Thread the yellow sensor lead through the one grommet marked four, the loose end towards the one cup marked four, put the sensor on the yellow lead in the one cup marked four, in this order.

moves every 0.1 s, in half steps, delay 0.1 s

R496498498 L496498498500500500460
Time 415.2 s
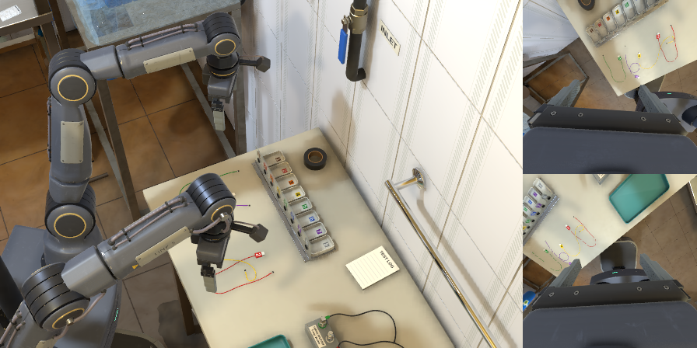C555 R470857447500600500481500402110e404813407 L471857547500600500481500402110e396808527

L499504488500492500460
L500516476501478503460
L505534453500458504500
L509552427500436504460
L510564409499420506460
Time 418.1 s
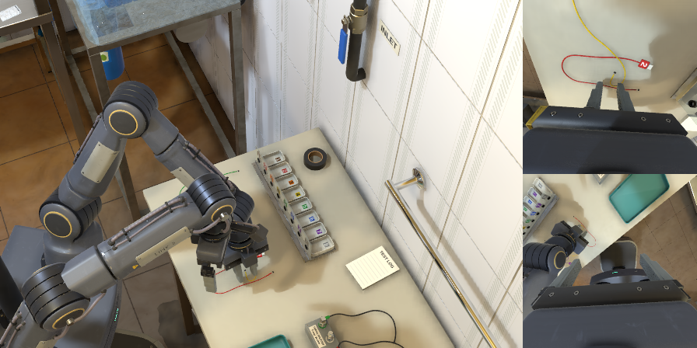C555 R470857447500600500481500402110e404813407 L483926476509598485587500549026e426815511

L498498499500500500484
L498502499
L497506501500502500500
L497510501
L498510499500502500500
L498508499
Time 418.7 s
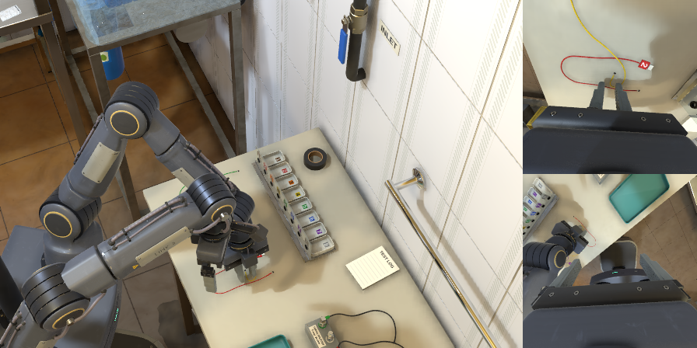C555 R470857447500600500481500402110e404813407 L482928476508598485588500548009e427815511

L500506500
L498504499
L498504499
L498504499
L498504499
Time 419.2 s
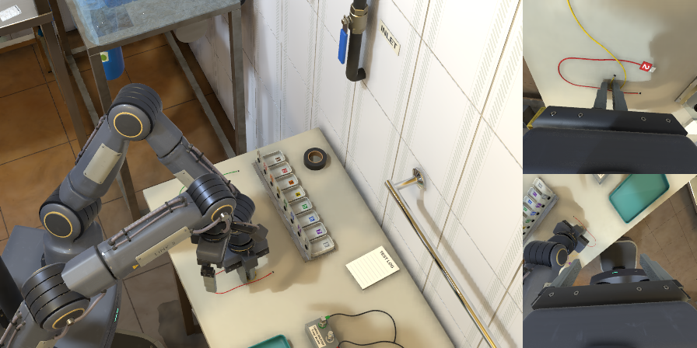C555 R470857447500600500481500402110e404813407 L483929476508598484588500548009e428816511

L498504499
L498498499
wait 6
L497498501500500500491
hold
hold
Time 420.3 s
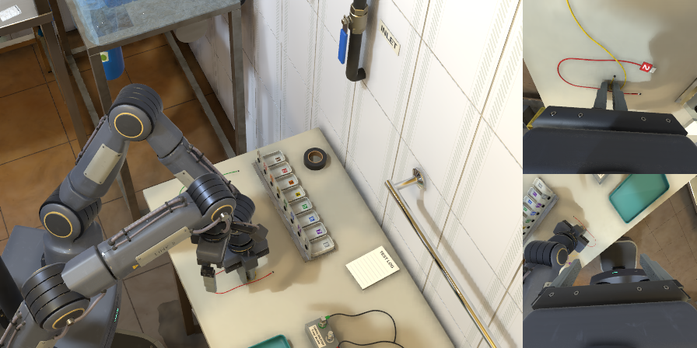C555 R470857447500600500481500402110e404813407 L483929476508598484588500548009e428816511

hold
hold
hold
hold
L498492499500502500500
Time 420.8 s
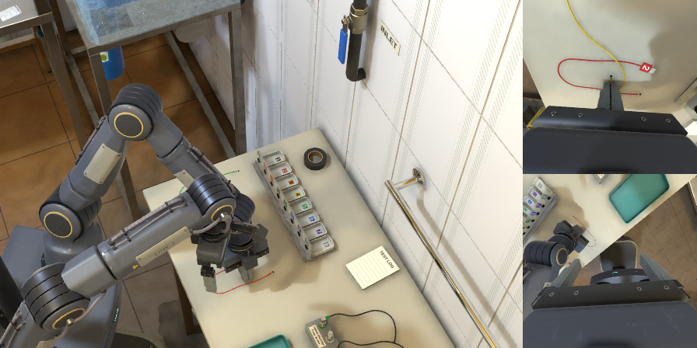C555 R470857447500600500481500402110e404813407 L482929476508598484588500548001e428816511

L499482502500504500500
L500464509500508500500
L501448516500516500500
L502436523500524500500
L504430529502532501500
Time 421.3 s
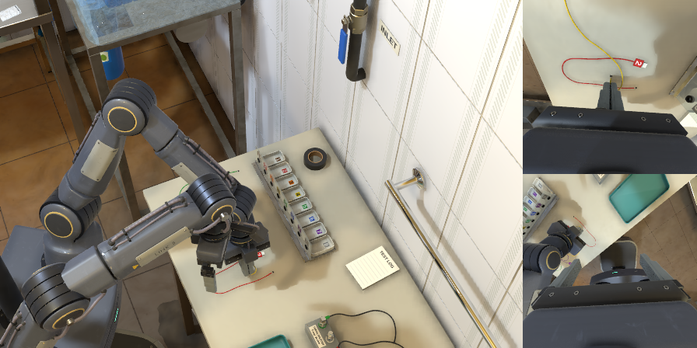C555 R470857447500600500481500402110e404813407 L483921479507598484592500540001e422813515

L506434543504542500500
L510444554504554500500
L514458569506564501500
L520466578509574500500
L521472581512578499500
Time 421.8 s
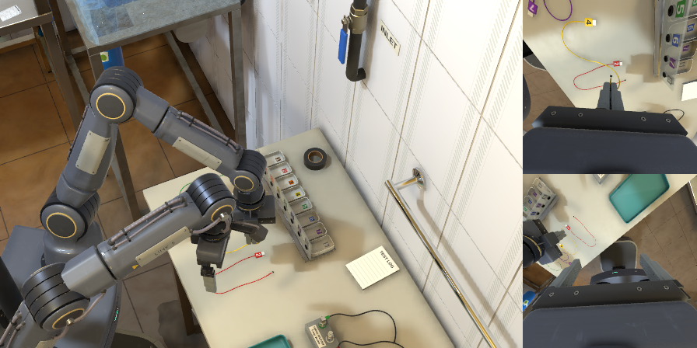C555 R470857447500600500481500402110e404813407 L486906494499599487600500492001e419813521

L522472584511578496500
L523470586512580494500
L521474581510578494500
L519486571507570495500
L514504562505560494500
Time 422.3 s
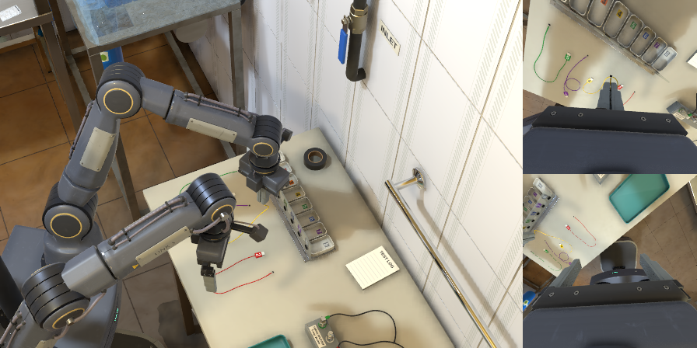C555 R470857447500600500481500402110e404813407 L494899518498600498565500424001e420816526

L505532545504546495500
L497556525504530497500
L493570514501518498500
L491570509500510500500
L494562504
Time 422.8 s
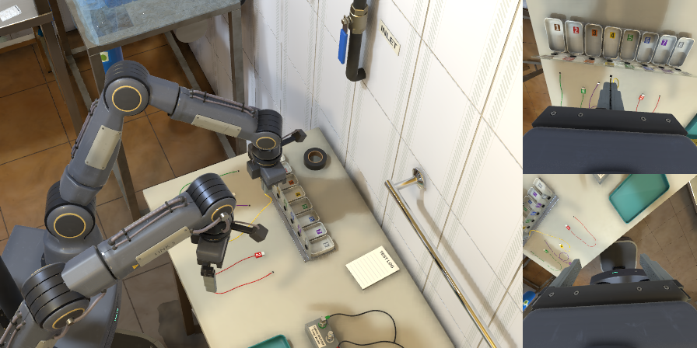C555 R470857447500600500481500402110e404813407 L494912526500600500542500409001e424819529

L496550500501502498500e519518511
L496534498
L498520499
hold
L498500499
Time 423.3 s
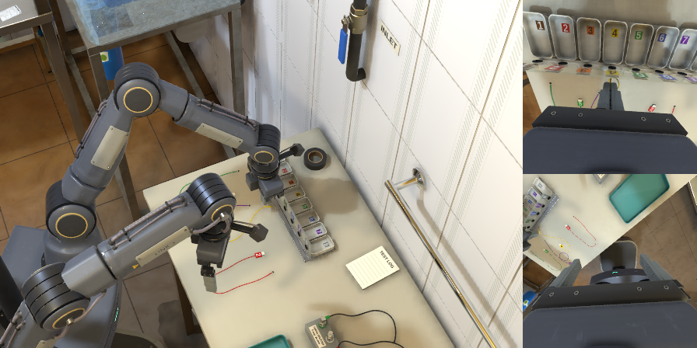C555 R470857447500600500481500402110e404813407 L494922526500600500541500409001e427822530

hold
hold
L500498500
L504496500
L506496501
L508496502
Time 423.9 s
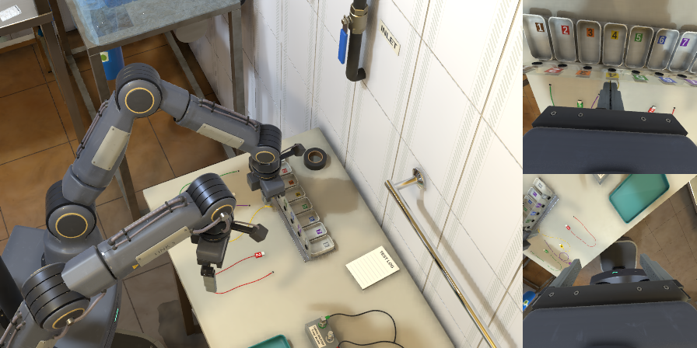C555 R470857447500600500481500402110e404813407 L495922527500600500541500409001e428822530

L507498503
L509498504
L507496503
L507496503
L507496503
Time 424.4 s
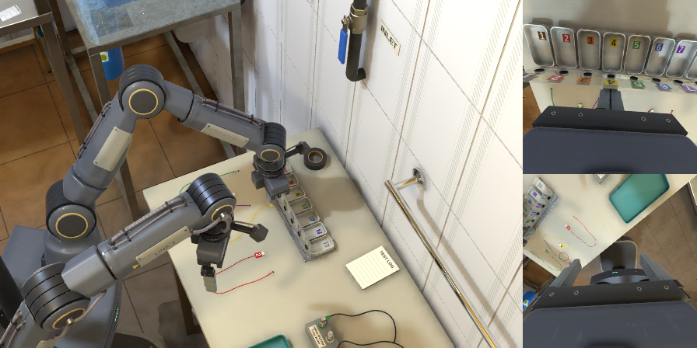C555 R470857447500600500481500402110e404813407 L497922528500600500541500409001e429824531

L508498502
L504498500500500500519
L502496501
hold
hold
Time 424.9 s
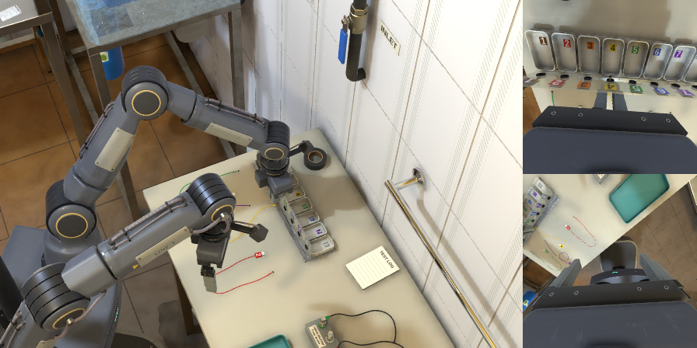C555 R470857447500600500481500402110e404813407 L499922529500600500541500409020e430824531

L498498499
hold
hold
hold
hold
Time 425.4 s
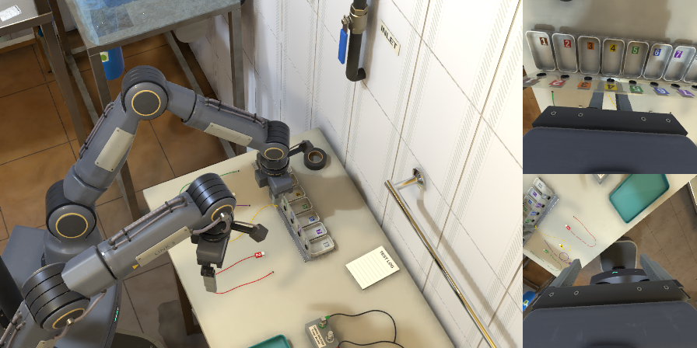C555 R470857447500600500481500402110e404813407 L499922529500600500541500409020e430824531

hold
hold
hold
hold
hold
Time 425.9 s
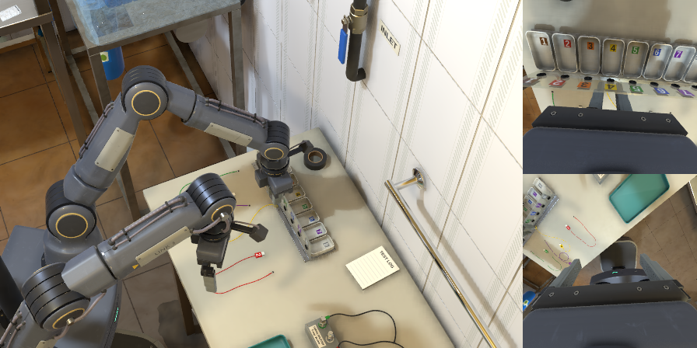C555 R470857447500600500481500402110e404813407 L499922529500600500541500409020e430824531

hold
hold
hold
hold
hold
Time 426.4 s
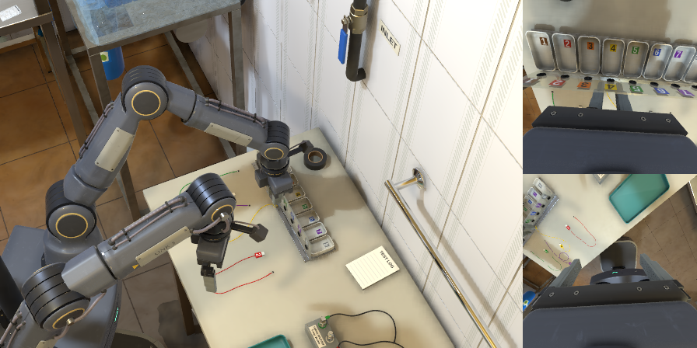C555 R470857447500600500481500402110e404813407 L499922529500600500541500409020e430824531

hold
hold
hold
L495498493500482500490
L492498485500462500500
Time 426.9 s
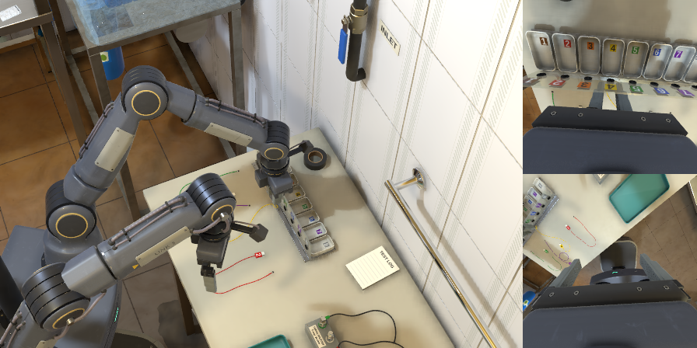C555 R470857447500600500481500402110e404813407 L498922528500600500545500411020e430824530

L492498480500448500500
L493500481500440500500
L494502486500446500500
L496504489500458500500
L499504493500476500500
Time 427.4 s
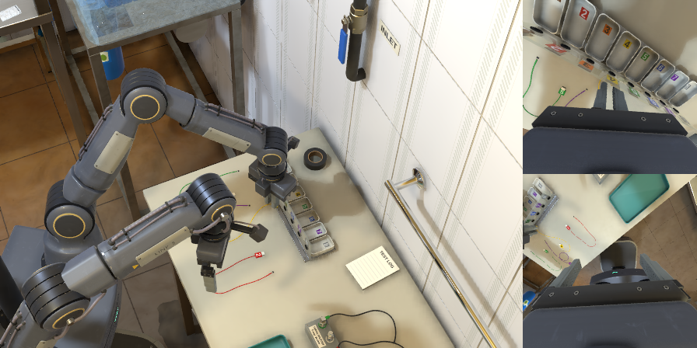C555 R470857447500600500481500402110e404813407 L497923524500600500581500441010e430822526

L499506497
hold
hold
hold
hold
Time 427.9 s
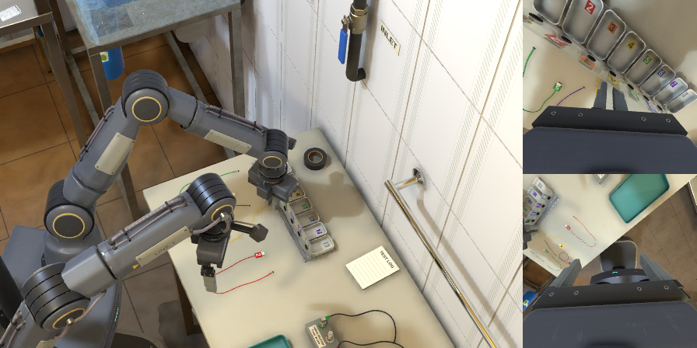C555 R470857447500600500481500402110e404813407 L497924524500600500583500444010e431823526

hold
hold
hold
hold
hold
